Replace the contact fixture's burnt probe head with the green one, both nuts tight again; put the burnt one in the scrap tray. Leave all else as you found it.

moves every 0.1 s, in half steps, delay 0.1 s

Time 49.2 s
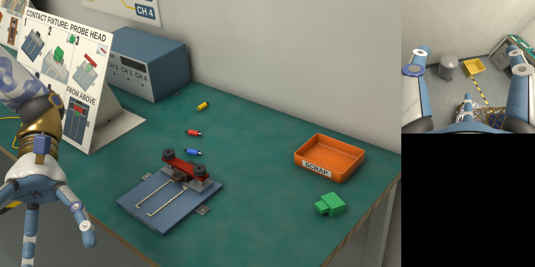C534 R435612358512533406401510490142t500418647i571541647m429541647e382525407

hold
B502498502
B508493508
B516485517
B524478525
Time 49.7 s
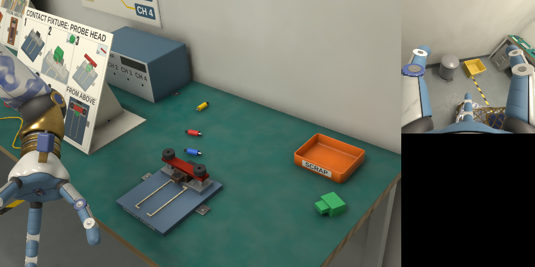C534 R440612359515533407401510488142t500418647i571541647m429541647e386525408

B530472532
B535467538
B540463543
B543461545
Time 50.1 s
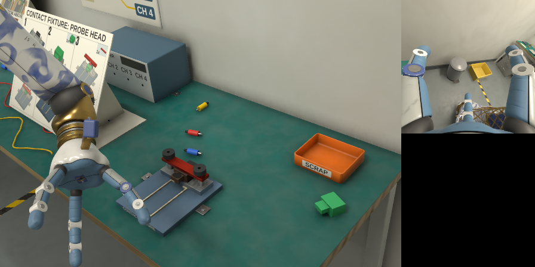C534 R459612367525533409403510477142t500418647i571541647m429541647e400525409

B544461546
B545461547
B542463544
B538465541
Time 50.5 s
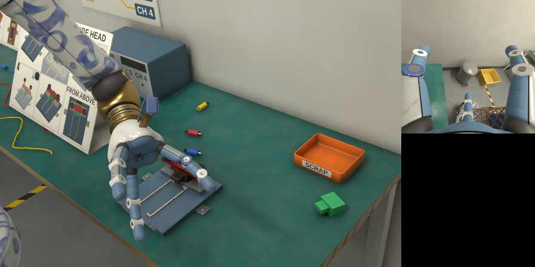C534 R482612380537533413407510464142t500418647i571541647m429541647e418525413

B533469535
B527475529
B520481521
B512488513
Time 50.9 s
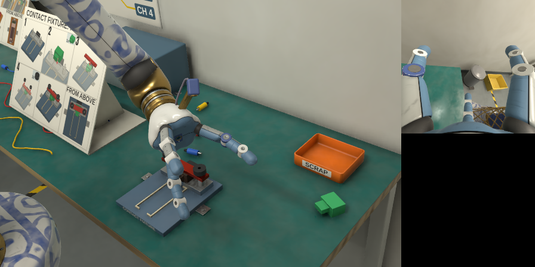C534 R496612390545533417411510456142t500418647i571541647m429541647e429525417

hold
hold
R498498502502502498500 B500500500
R499500504511506486500t500506500i495497500m505497500
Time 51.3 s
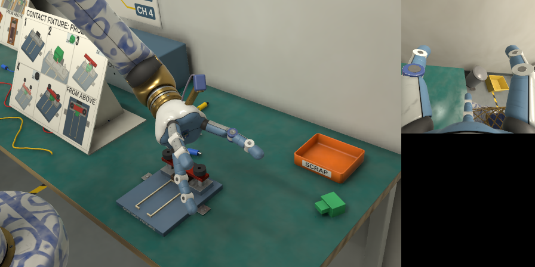C534 R497612391545533417411511456142t500418647i571541647m429541647e430525418

R501502508521512471500t500512500i490494500m510494500
R498502514532520459500t500511500i490494500m510494500
R497502518541526451500t500509499i491495499m509495499
R498502520549534440500t500506500i491495500m509495500
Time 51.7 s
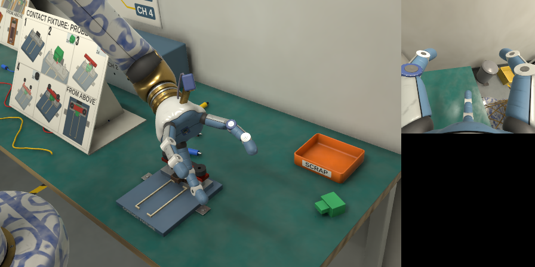C534 R497613394544539419414544474121t500431647i559534647m441534647e428524418

R496502522555540431500t500505500i490495500m510495500
R495504526558546427500t500506500i490494500m510494500
R497504526560550427500t500507500i490494500m510494500
R497502526557552431500t500508500i490494500m510494500
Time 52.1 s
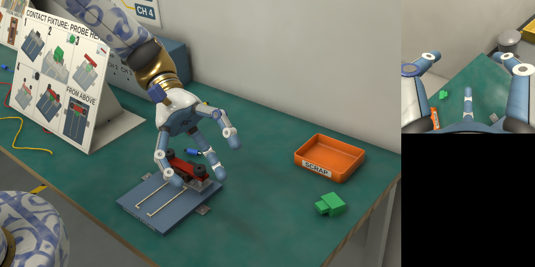C534 R496614399542549424449582525098t500439647i548528647m452528647e425522418

R498502524557554431500t500508500i490494500m510494500
R498502524557558433500t500508500i490494500m510494500
R496504524556560435500t500508500i490494500m510494500
R495504526554562437500t500509500i489494500m511494500
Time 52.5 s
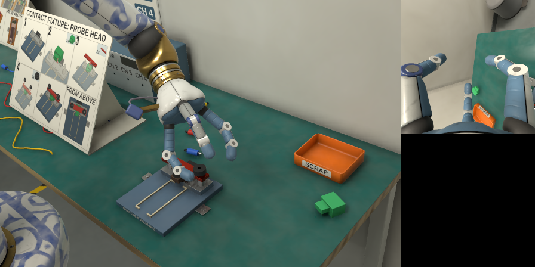C534 R496615404538560430511572568074t500449647i536521647m464521647e422521418

R497502526554564438500t500510500i489494500m511494500
R498502524553568440500t500512500i495497500m505497500
R498504522551570442500t500512500i496498500m504498500e482502509
R498504524550572446500t500512500i498499500e482504511
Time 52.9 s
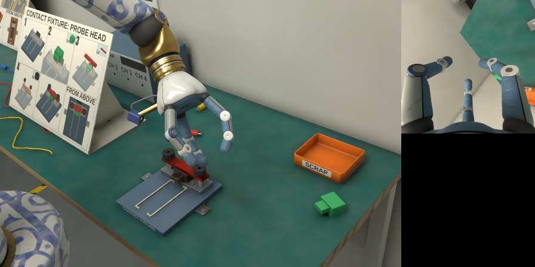C534 R495616410534570437570525566051t500462647i527516647m473516647e418521419

R495502526550574448500t500511497i484490494m516490494e484502507
R496502524548576450500t500502500i499499500m501499500
R498504524547580452500t500501500
R498504524547582454500
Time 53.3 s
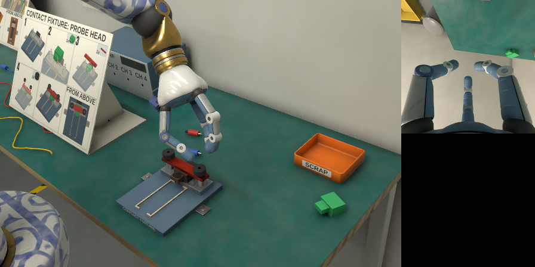C534 R494617416529579446596476517038t500469646i522513646m478513646e415522421

R498504524546584457500
R498502522546586461500
R498504524545588463500
R498504524542590467500
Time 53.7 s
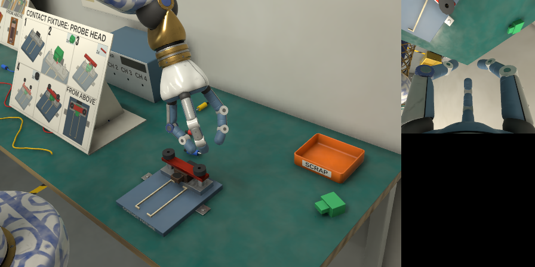C534 R493618421523588458572456447042t500470646i525514647m475514647e413523422

R496504524540592471500
R496504524539594474500
R498504522538594478500
R498504522536596482500
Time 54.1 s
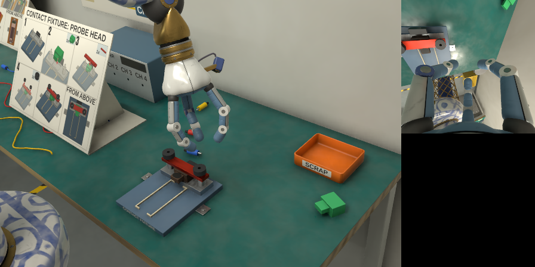C534 R493619427516594471510469405042t500470646i525514647m475514647e413524424

R498506522533598486500
R498510524532600490500
R498514522532600493500
R498518522527598499500
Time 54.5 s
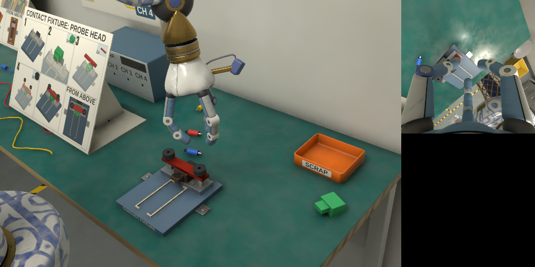C534 R492622433507599488433495426042t500470646i525514647m475514647e414527427

R498522520524596500500
R497530518520582504500
R498534514515564505500
R501532508509540504500
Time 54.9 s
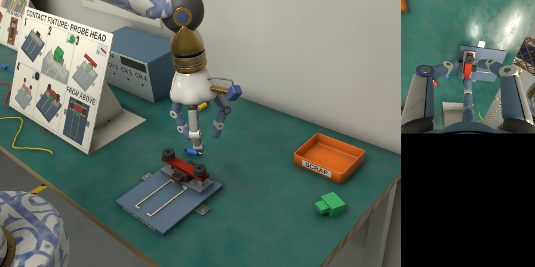C534 R491628437501600498405500469042t500470646i525514647m475514647e417532430

R499524504504518501500
R498514502
R500504500500500500500
hold
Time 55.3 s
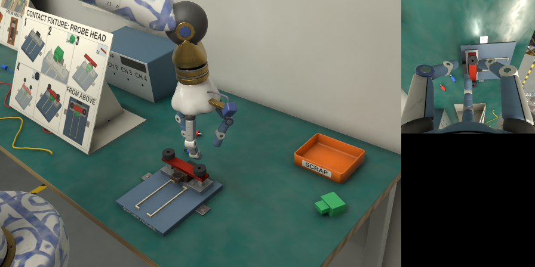C534 R491631437500600500403500477042t500470646i525514647m475514647e418533431

hold
R500500500
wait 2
R496506497
R491516496
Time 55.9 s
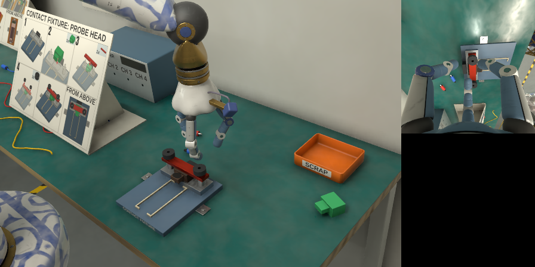C534 R491632437500600500403500477042t500470646i525514647m475514647e418533431

R487530494
R485542491
R489546494
R494540497
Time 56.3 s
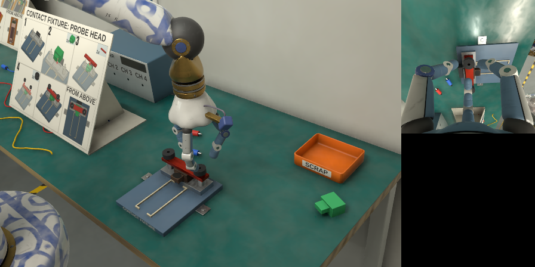C534 R488640436500600500403500477042t500470646i525514647m475514647e419535433

R500528500
R500518500
hold
R500502500
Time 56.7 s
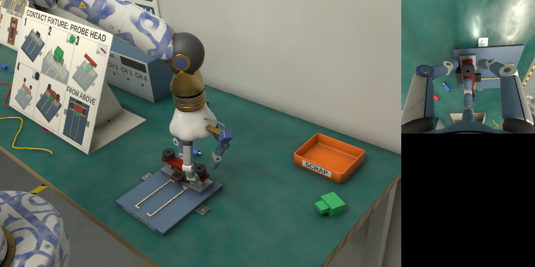C534 R488644436500600500403500477042t500470646i525514647m475514647e420537434

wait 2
R500500500t500504501i495497500m505497500
R498502500
R498502500500498500500t500505500i495497500m505497500
R500500500500496500500t500506500i495497500m505497500
